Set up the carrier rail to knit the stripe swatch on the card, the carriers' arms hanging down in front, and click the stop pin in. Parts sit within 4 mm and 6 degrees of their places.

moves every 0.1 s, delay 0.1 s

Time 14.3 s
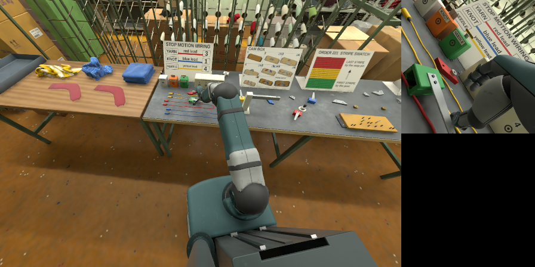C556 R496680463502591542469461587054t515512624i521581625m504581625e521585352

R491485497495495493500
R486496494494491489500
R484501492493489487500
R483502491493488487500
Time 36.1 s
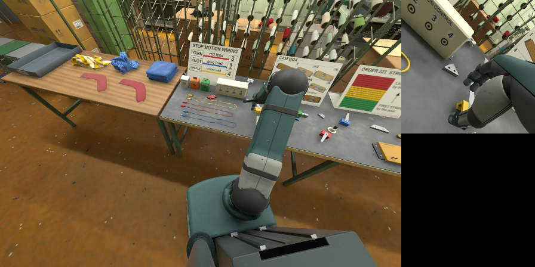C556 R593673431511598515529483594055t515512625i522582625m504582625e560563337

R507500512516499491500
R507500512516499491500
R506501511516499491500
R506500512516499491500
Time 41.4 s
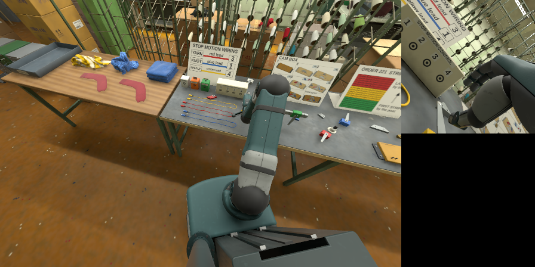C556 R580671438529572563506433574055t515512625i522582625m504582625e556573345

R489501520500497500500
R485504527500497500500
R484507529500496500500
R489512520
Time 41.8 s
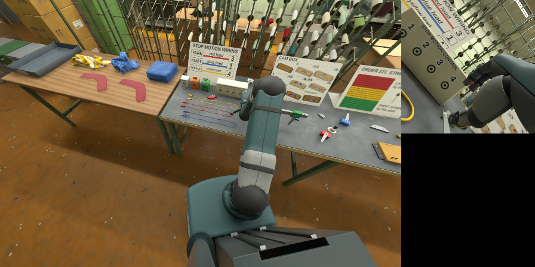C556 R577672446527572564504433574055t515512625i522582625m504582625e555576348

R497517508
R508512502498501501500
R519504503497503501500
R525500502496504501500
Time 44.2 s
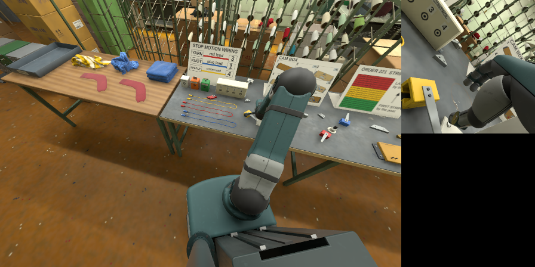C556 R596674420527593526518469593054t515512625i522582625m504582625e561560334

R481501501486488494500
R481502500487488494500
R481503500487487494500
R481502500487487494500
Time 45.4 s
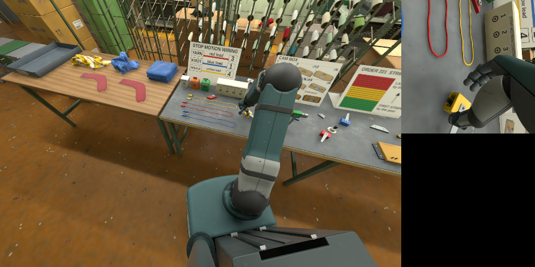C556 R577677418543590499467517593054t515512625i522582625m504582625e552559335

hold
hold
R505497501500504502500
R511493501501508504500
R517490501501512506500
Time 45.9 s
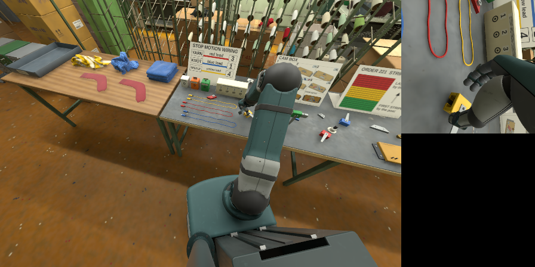C556 R578676419541591498470516594054t515512625i522582625m504582625e553558335

R520490501501514507500
R523491502502515507500
R525495502502515507500
R528501502502515506500
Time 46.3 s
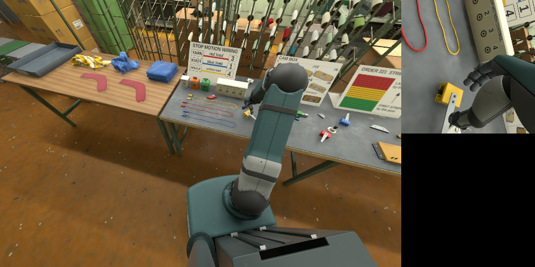C556 R585673419532594493486512598054t515512625i522582625m504582625e556558334

R530508501502515506500
R530515501502514505500
R528519502502512504500
R518522501502507503500
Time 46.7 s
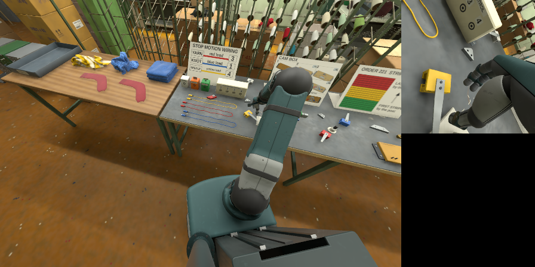C556 R597676420521597489508509599054t515512625i522582625m504582625e562563336

R506521499501503501500
R495513494500500500500
R489502490
R491488494500498499500
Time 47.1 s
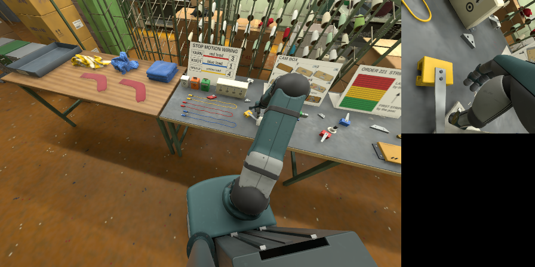C556 R600684418518598489514509599054t515512625i522582625m504582625e564566338

R494479499500496498500
R487484501498491496500
R478493502497485494500
R474498502497483492500
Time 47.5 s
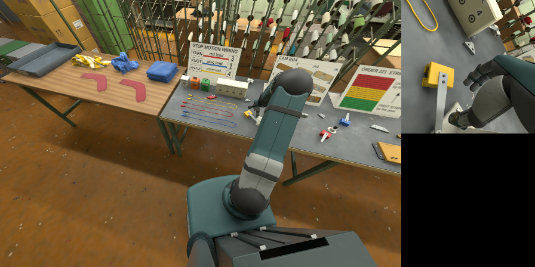C556 R595678418523597490504510599054t515512625i522582625m504582625e560562336

R473500500498483492500
R473500500498483493500
R473499501498484493500
R476500501498485494500
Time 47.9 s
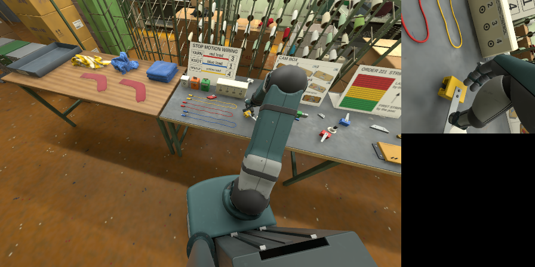C556 R584677418537593495480514597054t515512625i522582625m504582625e555559336

R481500500498488495500
R489500500499493497500
R496500500
hold
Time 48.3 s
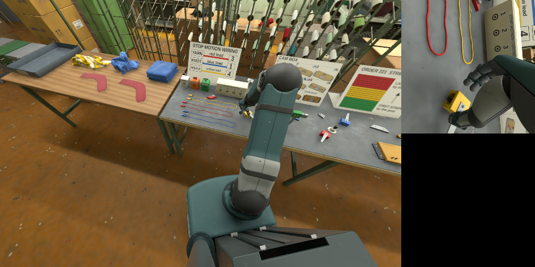C556 R578677418543590499467517593054t515512625i522582625m504582625e553559336

hold
hold
hold
R503507502
R507514504500501500500
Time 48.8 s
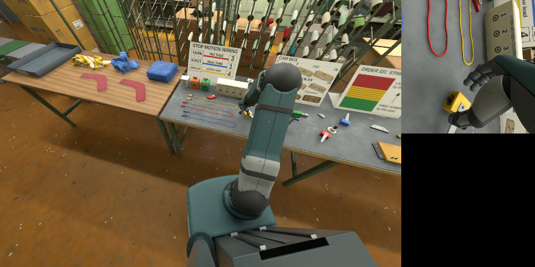C556 R578678419543590498467517593054t515512625i522582625m504582625e553560337

R508516504
R507513504501501500500
R506512503
R506510503500501500500
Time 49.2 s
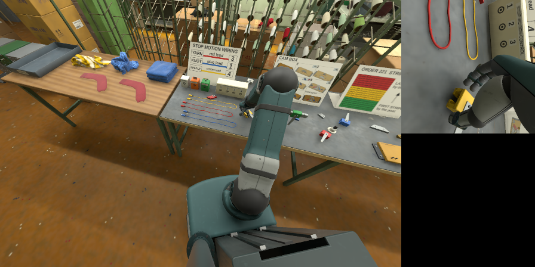C556 R581684421543590498468517593054t515512625i522582625m504582625e555564340

R504506502
R501502500
hold
Rt500504500i500495500m500495500
hold
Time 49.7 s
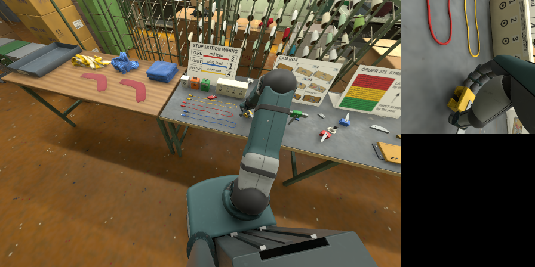C556 R582686421543590498469517594054t515512625i521581625m504582625e555566341

Rt500504500i500495500m500495500
Rt500504500i500495500m500495500
Rt500504500i500495500m500495500
Rt500504500i500495500m500495500
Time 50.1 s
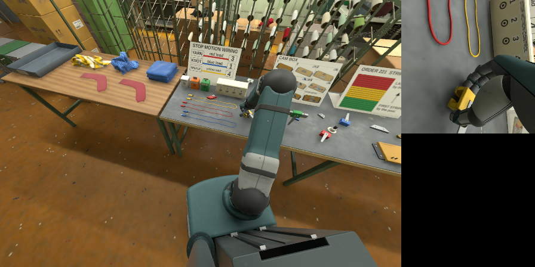C556 R582686421543590498469517594044t515517625i521576625m504576625e555566341

Rt500505500i500495500m500495500
Rt500500499i500495500m500500499
Ri500495500m500501500
Rt500511498i500495499m500496499
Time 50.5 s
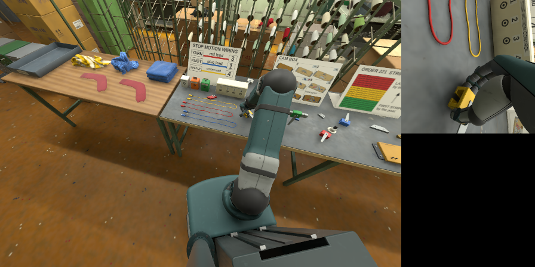C556 R582686421543590498469517594038t515518625i521571626m504572626e555566341

Rt501522496i500490497m500492498
Rt502530492i500485495m501490497
Rt502527493
R500498500t502527493i499484495m501490497
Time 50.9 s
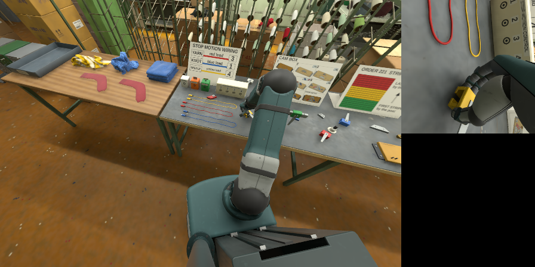C556 R582686421543590498469517594034t515521624i521569625m504571625e555566341

R500487500t502526493m500490497
R501473500501501500500
R504459499504504501500
R508451498508508502500
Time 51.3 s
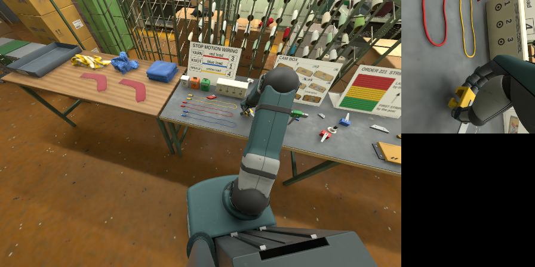C556 R582680421543590498469516594034t515521624i521569625m504571625e555562338

R512449497511511503500
R514449496512512504500
R514450496513512504500
R514451497514512504500
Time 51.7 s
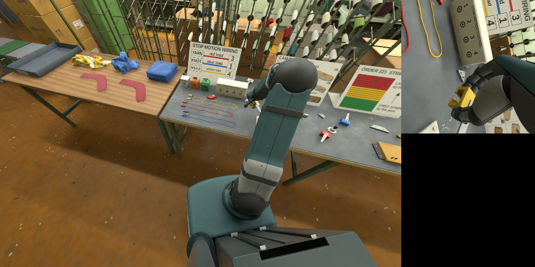C556 R586659420539592506483501599034t515521624i521569625m504571625e553550326

R516454497514511504500
R517458498515511504500
R517464500515510503500
R518470501516509503500
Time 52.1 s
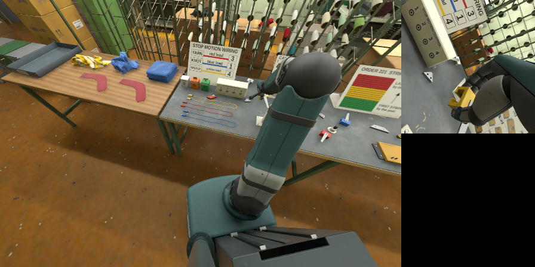C556 R592638420535591520501478598034t515521624i521569625m504571625e552542315

R520476502517508502500
R521483503517508501500
R522490506517507501500
R522497507517506500500
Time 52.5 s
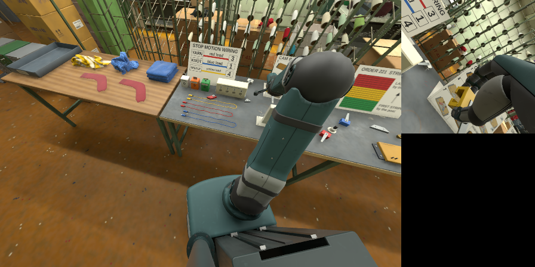C556 R600627421536585538514455588034t515521624i521569625m504571625e553541311

R523501508518505499500
R522502508518505499500
R519502506515504499500
R514502504511502499500
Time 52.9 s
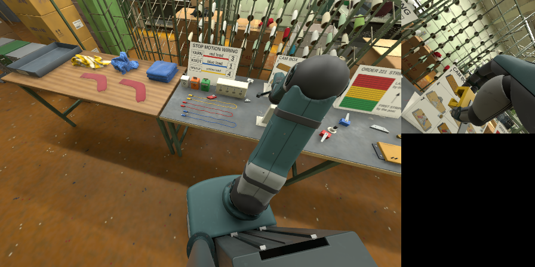C556 R610626426539573556521434572034t515521624i521569625m504571625e558545317

R508501502506501499500
hold
hold
hold
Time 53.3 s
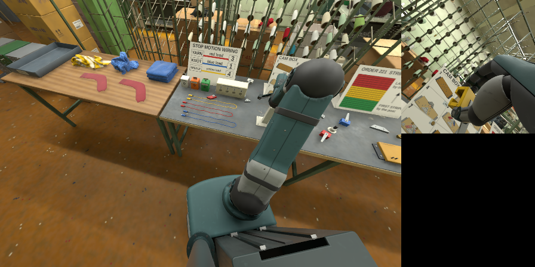C556 R614626427542566562522426564034t515521624i521569625m504571625e561548320

R500500500 B498500495
B490500482
R501499499 B481501464
B473501449
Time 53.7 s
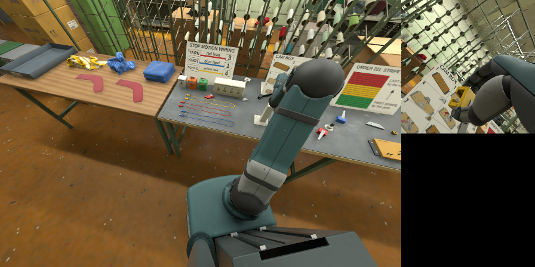C556 R614626427542567562522427564034t515521624i521569625m504571625e561548320

R501499498500500500500 B469502443
B469502442
B473501450
B480501464
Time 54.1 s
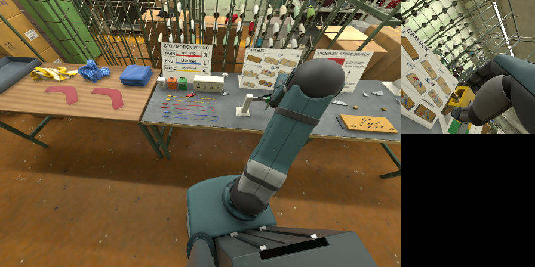C556 R614626427542567562522427564034t515521624i521569625m504571625e559548322

B489500481
R499501501
R499501502
hold
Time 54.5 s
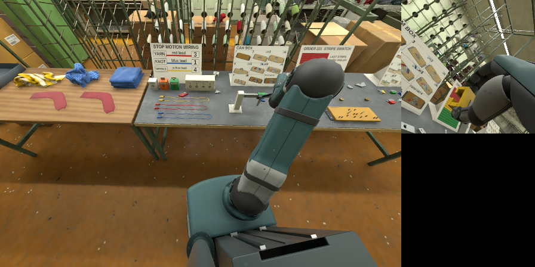C556 R614626427542567562522427564034t515521624i521569625m504571625e561548320

hold
R503506501504501499500
R506513503508501499500
R510521505511501499500
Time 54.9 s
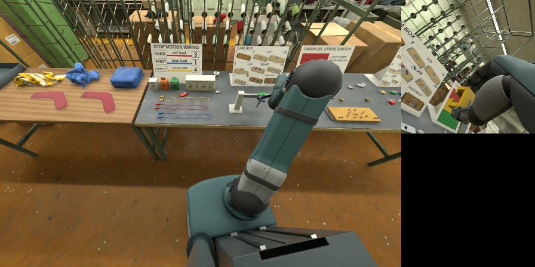C556 R615628428542564564522424561034t515521624i521569625m504571625e562549322

R513525505514502498500
R514528506516501497500
R515531506517501497500
R515531506517501496500
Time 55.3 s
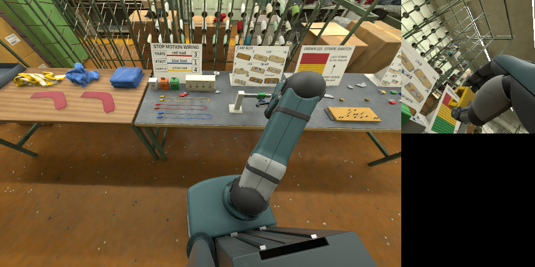C556 R621640431546545577520411540034t515521624i521569625m504571625e571567335

R515531506517500496500
R512530506517500496500
R508529505515499496500
R498524503511498497500
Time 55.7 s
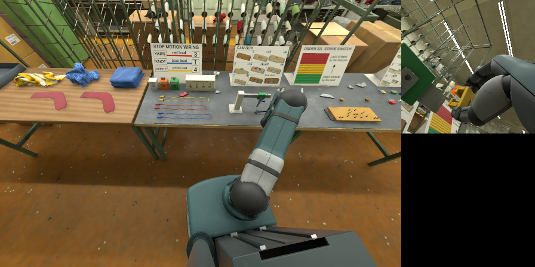C556 R626651434547525584515403520034t515521624i521569625m504571625e577586343

R490517501507498497500
R492508500504499498500
R497503500
hold
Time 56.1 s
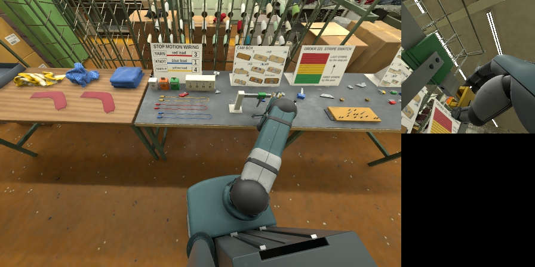C556 R624657434546515587512401511034t515521624i521569625m504571625e578599347

hold
R500499500
hold
hold
R500499500
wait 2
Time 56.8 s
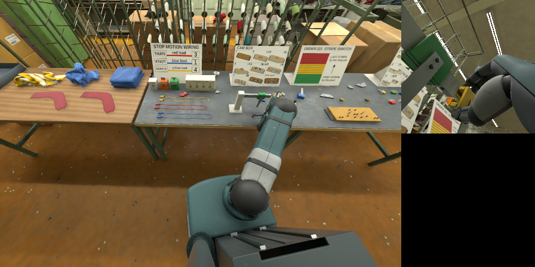C556 R624657434546515587512401511034t515521624i521569625m504571625e578599347

hold
R496500500499500499500
R492501500498500499500
R491500501498500499500
R493500501499499499500
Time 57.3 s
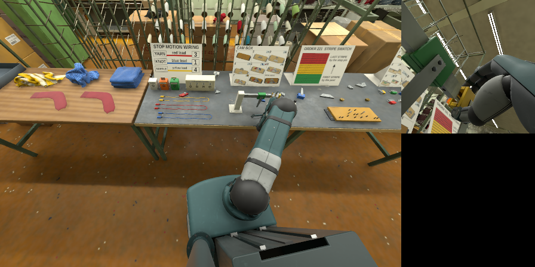C556 R622657434546516587511401513034t515521624i521569625m504571625e577598347

R494500500
R494500500500499500500
R496500501
hold
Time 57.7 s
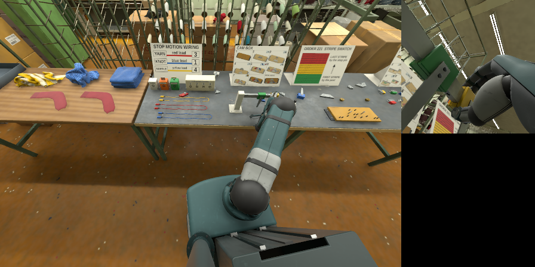C556 R619657434546517587510401513034t515521624i521569625m504571625e576597347

hold
R496500501500499500500
R492500501
R489500501500498500500
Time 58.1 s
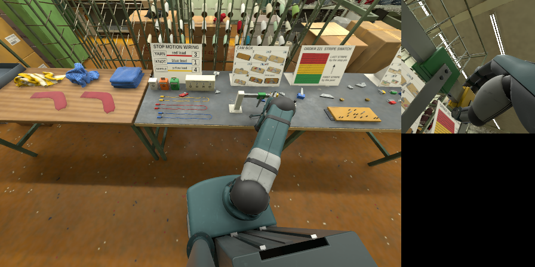C556 R618657435545517588510401513034t515521624i521569625m504571625e576597348

R487500501501498500500
R482500501501497500500
R478500501500496501500
R476499501500496501500
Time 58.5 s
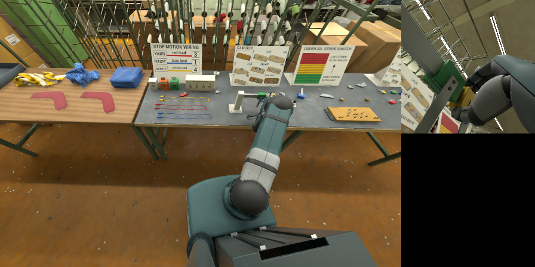C556 R611657435541516590510401513034t515521624i521569625m504571625e572596349

R475499502501496500500
R476500502501496500500
R479500501500496500500
R487499502
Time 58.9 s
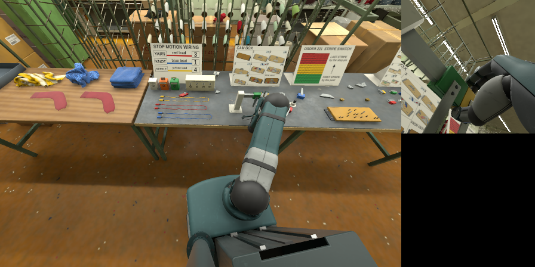C556 R602657435537516592510401513034t516521624i521569625m504571625e569595350

R495500501
R498500501
hold
hold
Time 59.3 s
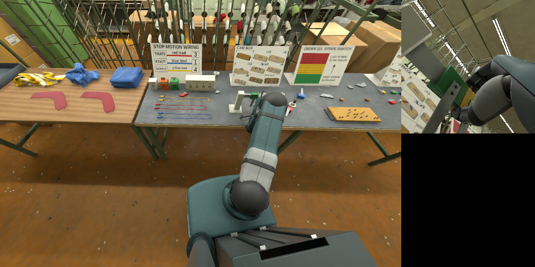C556 R599657435535516592510401514034t516521624i521569625m504571625e568594351

hold
Rt501521495i500487497m500492498
Rt500508499i500495499m500497499
Rt500499500i500501500m500501500
Rt500497500i500503500m500503500
Rt500497500i500504500m500504500
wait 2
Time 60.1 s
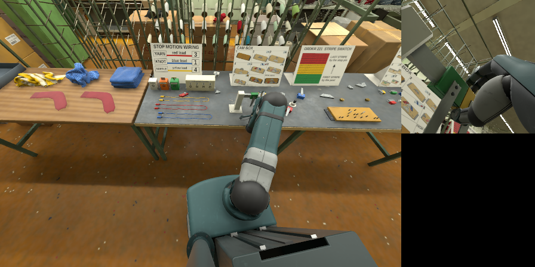C556 R599657435535516592510401514040t515518624i521572625m504573625e568594351

Ri500502500
R500500499t500497500i500505500m501504500
R497500491t500495500i500507500m501506500
R495499483
R498491482497501501500m500503500
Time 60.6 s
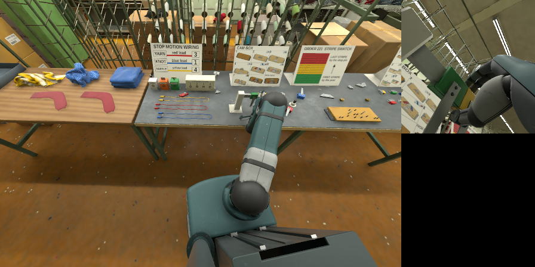C556 R598657434535516592510401514048t515515625i521578625m504578625e568594350

R503484484492502503500
R513489486488504503500
R524500487485506502500
R531507487484507502500
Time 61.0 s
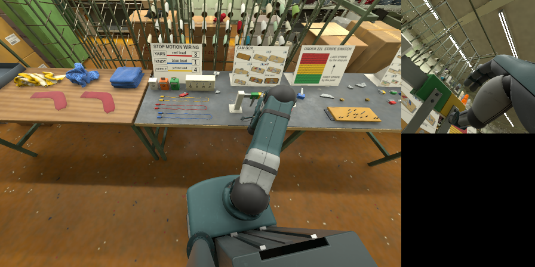C556 R601653426538530587514405526054t515512625i521581625m504581625e569580344

R532508487484507503500
R534509488484507503500
R535511490484507503500
R537515494485506503500
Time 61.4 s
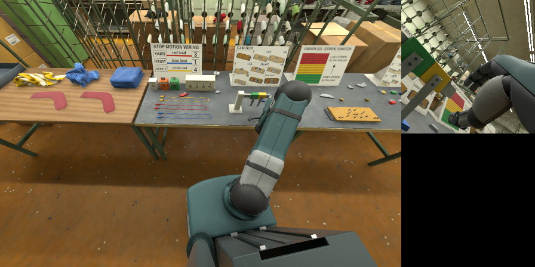C556 R616658420545551573522414546054t515512625i521581625m504581625e574573338

R537517497486506503500
R531516500489504503500
R523513501493503502500
R513507501496502501500
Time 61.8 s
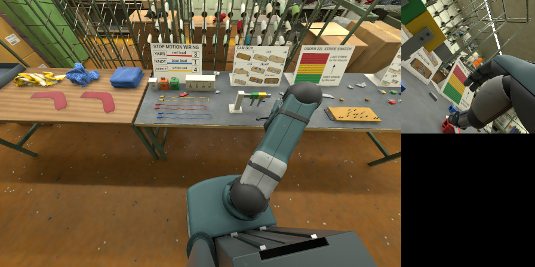C556 R629665419548564560528424558054t515512625i521581625m504581625e577573336

R505502500
hold
hold
hold
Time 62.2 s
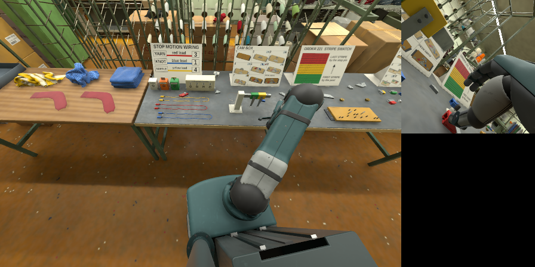C556 R632667419548567557530426561054t515512625i521581625m504581625e578574336

hold
R499500500
R499501500
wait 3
B502500496
B511500482
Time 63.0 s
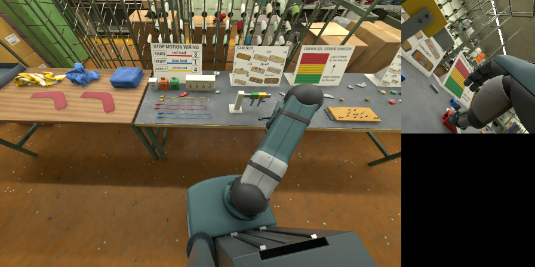C556 R632667419548567557530426561054t515512625i521581625m504581625e578575336

B522499465
R501502502 B529499454
R501501501 B530499453
B525499460
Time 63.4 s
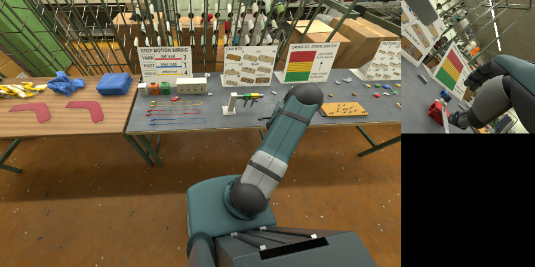C556 R632668419548567557530426561054t515512625i521581625m504581625e580575336

B515500476
hold
R499498499
hold
